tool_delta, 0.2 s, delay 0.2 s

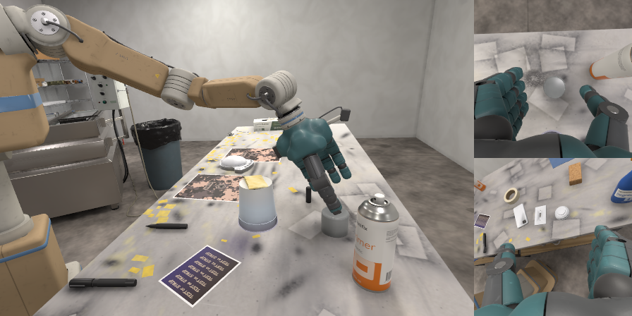R -589 186 -45, 66 75 -1, -37 31 -88, 156, tips 0 -96 181, 43 93 184, 14 93 184, -14 93 184, -43 93 184. L 202 283 566, 44 89 -13, -26 -1 -96, 115, tips 0 71 181, 43 -70 184, 14 -70 184, -14 -70 184, -43 -70 184. Camera 1345, -3 32 95, 100 8 0

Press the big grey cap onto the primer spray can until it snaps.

R500500500500500500500 L485502542500499501474t500487500i500516500m500516500r500516500l500516500
